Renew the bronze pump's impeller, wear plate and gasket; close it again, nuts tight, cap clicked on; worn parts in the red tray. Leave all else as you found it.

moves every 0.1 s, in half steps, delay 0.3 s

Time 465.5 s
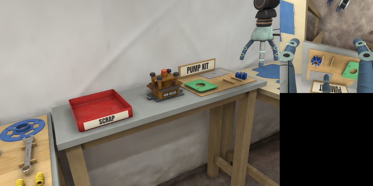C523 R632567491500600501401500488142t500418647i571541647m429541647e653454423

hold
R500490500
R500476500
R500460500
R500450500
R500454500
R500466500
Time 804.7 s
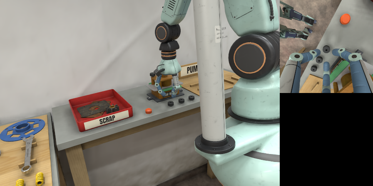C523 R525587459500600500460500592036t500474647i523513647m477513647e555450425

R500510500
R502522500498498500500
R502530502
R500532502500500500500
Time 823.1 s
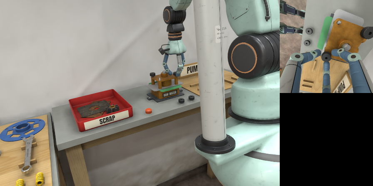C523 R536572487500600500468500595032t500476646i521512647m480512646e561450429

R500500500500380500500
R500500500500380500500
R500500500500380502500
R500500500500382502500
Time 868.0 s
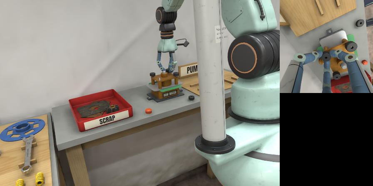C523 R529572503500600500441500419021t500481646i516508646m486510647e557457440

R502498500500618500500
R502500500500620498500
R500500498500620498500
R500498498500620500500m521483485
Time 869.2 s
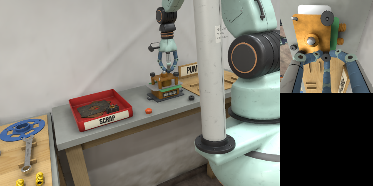C523 R529573503500600500519500598019t500482646i515508646m486510646e557457440

R500498500500620500500
R498500500500620500500
R498500500500620498500
R498500500500618498500
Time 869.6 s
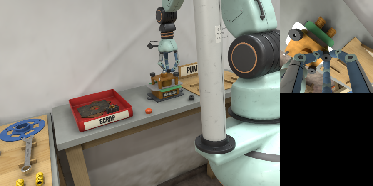C523 R529573503500600500588500547019t500482646i515508646m486509646e557457440

R498500500500618500500
R498498500500598500500
R498500500500574498500
R500500500500540498500
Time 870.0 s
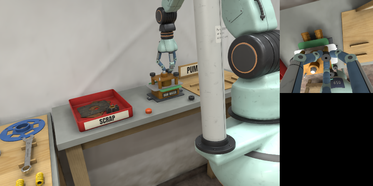C523 R529573503500600500592500460019t500482646i515508646m485509646e557457440

R500498500500514500500
hold
hold
R500500500500496500500t500509496i488494494m511491493
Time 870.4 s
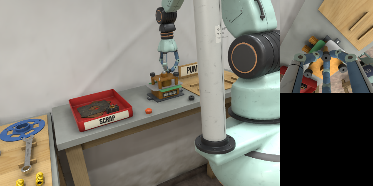C523 R529573503500600500557500418019t500482646i515508646m485509646e557457440

R500500500500488500500t500501500i499500500m501500500
R500500500500466500500t500498500i502501500m498501500
R498500500500442500500t500496500i504502500m497502500
R498500500500414502500t500496499m497502499
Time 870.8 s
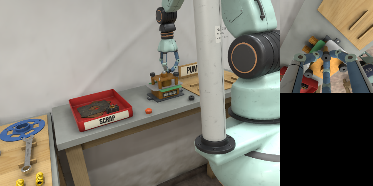C523 R529573503500600500557500418019t500482646i515508646m485509646e557457440

R500500500500392502500i503501500
R502500500500384500500t500499500
R500500500500382500500i502501500m498501500
R498500500500380502500t500500501
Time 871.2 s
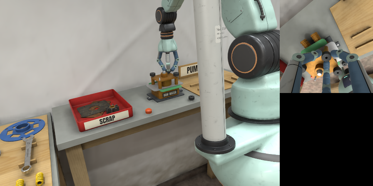C523 R529573503500600500585500448027t500478646i518511646m482511647e557457440

R500500500500380502500
R502500500500382502500t500499500m499500500
R500500500500382500500
R500500502500380500500
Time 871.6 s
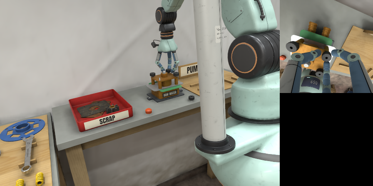C523 R529573503500600500594500533031t500476646i520512646m480512646e557457440

R500500502500380500500
R500500500500380502500
R500500498498382502500
R500500500500380500500
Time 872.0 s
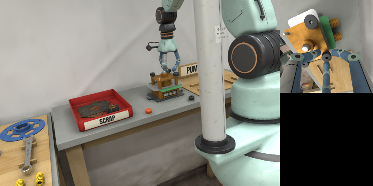C523 R529573503500600500534500594032t500476646i521512646m479512646e557457440

R500500500500382500500
R500500500500382500500
R500500500500382502500
R500500500500380502500
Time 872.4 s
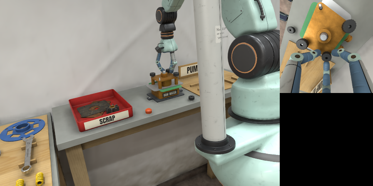C523 R529573503500600500447500585032t500475646i521512646m479512646e557457440

R500500500500380500500
R500500500500380500500
R500500500500380500500
R500500500500382502500
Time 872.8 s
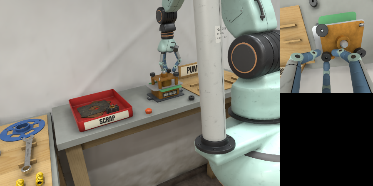C523 R529573503500600500401500512032t500475646i521512646m479512646e557457440

R500500500500380502500
R500500500500382500500
R500500500500388500500
R500500500500410500500
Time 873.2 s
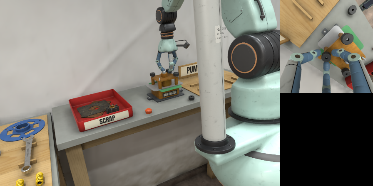C523 R529573503500600500429500430032t500475646i521512646m479512646e557457440

R500500500500442502500
R500500500500470502500
hold
hold
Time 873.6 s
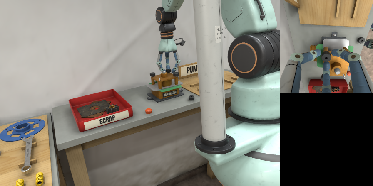C523 R529573503500600500501500400032t500475646i521512646m479512646e557457440

R500500500500502498500t500504500i496498500m504498500
R500500500500506498500
R498500500500522500500t500504500i496498500m504498500
R498500500500544500500t500504500i496498500m504497500
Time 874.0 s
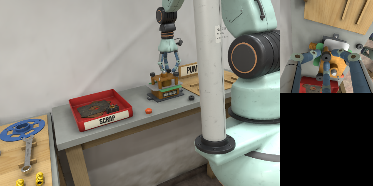C523 R529573503500600500514500401032t500475646i521512646m479512646e557457440

R500500500500576500500t500504500i496498500m504497500
R500500500500604498500t500504500i500501500m501499500
R500500498500616498500t500506497i491495495m508495496
R500500498500618498500t500513493i482490489m517490489
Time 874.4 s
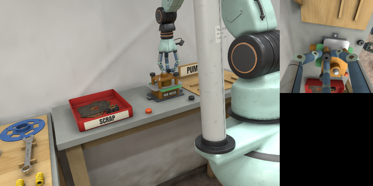C523 R529573503500600500497500400024t500480646i517510647m483510646e557457440

R500500500500620500500t500519489i475486484m523486484
R500500500500620500500t500518490i477488485
R500498500500620498500i477488486m522487486
R500498500500620498500t500517491
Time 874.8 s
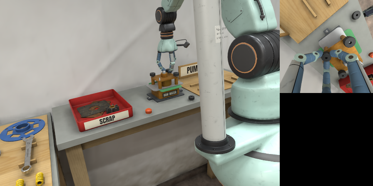C523 R529573503500600500425500434021t500481646i516508646m484509646e557457440

R500498500500618500500
R500498498500620500500
R500498500500620498500
R500498500500620498500
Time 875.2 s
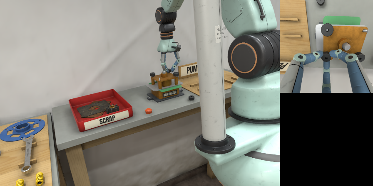C523 R529573503500600500402500518019t500482646i516508646m485509646e557457440

R500498498500620500500
R500498500500618500500
R500498500500618498500
R500498500500620498500
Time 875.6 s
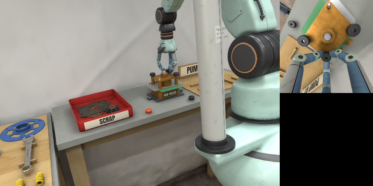C523 R529573503500600500453500589019t500482646i515508646m485509646e557457440

R500498500500620500500
R500498500500620500500
R500498500500618498500
R500498500500620498500
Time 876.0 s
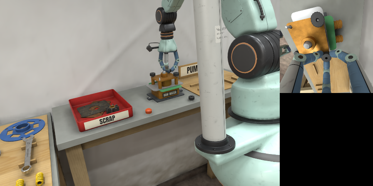C523 R529573503500600500539500592019t500482646i516508646m485509646e557457440

R500498500500620498500
R500498500500622498500
R500498500500620500500
R500498500500614500500
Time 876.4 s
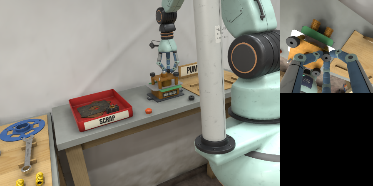C523 R529573503500600500596500527019t500482646i516508646m485509646e557457440

R500498500500598498500
R500498500500574498500
R500498500500542500500i477489486m521486486
R500498500500514500500t500512494i483493491m515489491
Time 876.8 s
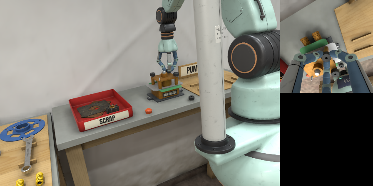C523 R529573503500600500581500441019t500482646i515508646m485509646e557457440

Ri484493492
Ri484492492
Rm516490491
hold
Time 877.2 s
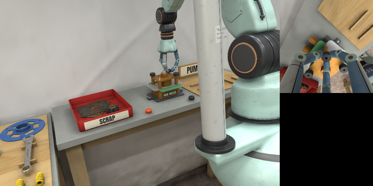C523 R529573503500600500556500417019t500482646i515509646m485509646e557457440

R500500498500498500500t500506497i492496496m508495496
R500500498500494500500t500499500i499500500m500499500
R500498500500480500500t500498500i502501500m498501500
R498498500500456500500t500496500i504502500m497502500
R498500500500428502500
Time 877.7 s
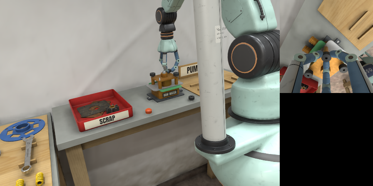C523 R529573503500600500557500418020t500481646i515509646m484509646e557457440

R500500500500402502500t500498500m498502500
R502500500500388502500
R500500500500382500500i501501500
R500500500500382500500t500499500i501501500m499501500
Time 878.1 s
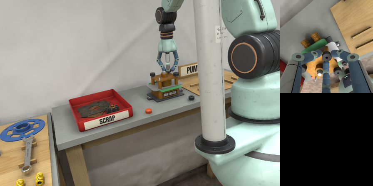C523 R529573503500600500585500447028t500478646i519511646m481510646e557457440

R500500500500378502500i501501500m499501500
R500500500500382502500m499501500
R500500500500380502500t500499500i501500500
R500500500500380502500
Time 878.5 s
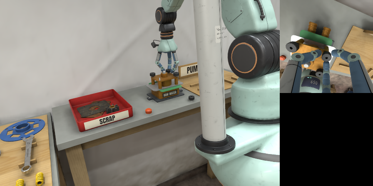C523 R529573503500600500595500532030t500477646i520512646m480511646e557457440

R500500500500382500500
R500500500500380500500
R500500500500380502500
R500500500500382502500
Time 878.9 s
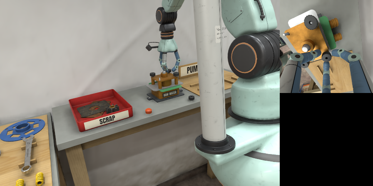C523 R529573503500600500534500594032t500476646i521512646m479512646e557457440

R500500500500380500500
R500500500500382500500
R500500500500382500500
R500500500500380502500
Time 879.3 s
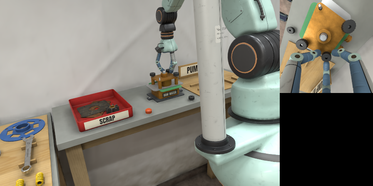C523 R529573503500600500447500585032t500476646i521512646m479512646e557457440

R500500500500382502500
R500500500500380500500
R500500500500380500500t500500501
R500500500500380500500
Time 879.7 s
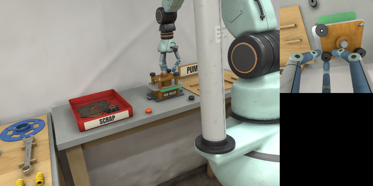C523 R529573503500600500401500513032t500476646i521512646m479512646e557457440

R500500500500380500500
R500500500500382502500
R500500500500382502500
R500500500500398500500
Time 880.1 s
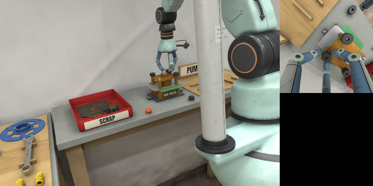C523 R529573503500600500429500430032t500476647i521512646m479512646e557457440

R500500500500424500500
R500500500500456500500
R500500500500482500500
hold
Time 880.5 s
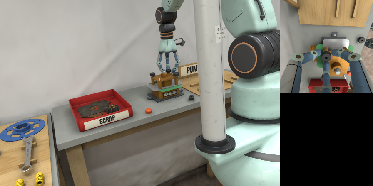C523 R529573503500600500500500400032t500476647i521512646m479512646e557457440

hold
R500500500500502500500t500506500i497498501m504498501
R500500500500508500500
R500500500500522500500t500506500i496498500m504497500
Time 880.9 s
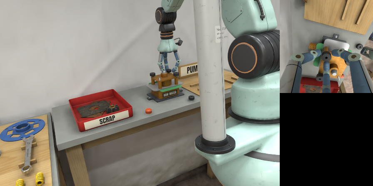C523 R529573503500600500514500401032t500476647i521512646m479512646e557457440

R500500500500542500500i495497500m505497500
R500500500500576500500t500500499i495497499m505497499
R500500498500604500500t500502499i498499499m502499499
R500500498500616500500t500510496i490495495m510494495
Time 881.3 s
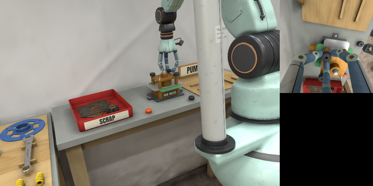C523 R529573503500600500502500400024t500481647i518510647m483510647e557457440

R502500500500620498500t500518492i481491489m518489489
R500500500500620498500t500522489i476487485m524486484
R500500498500618498500
R500500498500620500500
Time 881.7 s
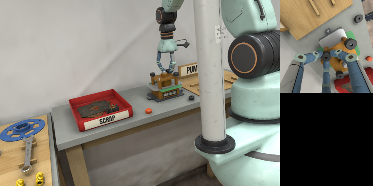C523 R529573503500600500431500427021t500481647i517509647m484509647e557457440

R500498500500618500500
R500498500500620500500i478487486
R498500500500622498500
R498498500500620498500
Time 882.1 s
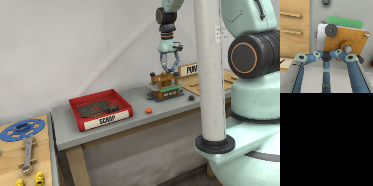C523 R529573503500600500400500507019t500483646i515509646m485509646e557457440

R498498500500618500500
R500498500500620500500
R500498500500622500500
R498500500500620498500
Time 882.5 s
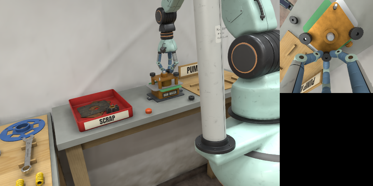C523 R529573503500600500444500583019t500483647i515509646m485509646e557457440

R498498500500620498500
R500498500500620500500
R500498500500618500500
R500498500500620498500
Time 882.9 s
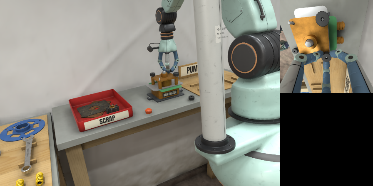C523 R529573503500600500530500595019t500483646i515509646m485509646e557457440

R500500500500620498500
R500498500500620498500
R500498500500620498500m522484485
R500500502502620498500i475490485m520482485
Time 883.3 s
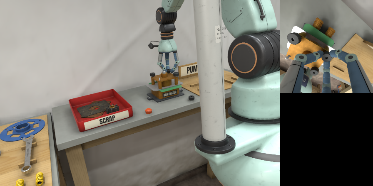C523 R529573503500600500593500536019t500483647i516508646m485510646e557457440

R500498500500616498500i474494486m518479485
R502498500500596500500t500519490i473496486m516477485
R502498500500572500500i471498486m514475486
R500500500500472500500i471499486m513474485
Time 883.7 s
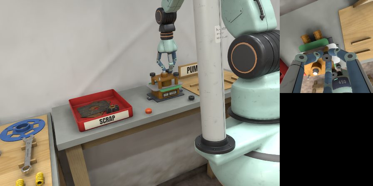C523 R529573503500600500587500451019t500483646i519503646m490514646e557457440

R498500498i473503487m513471484
hold
hold
Ri475501488m517472483
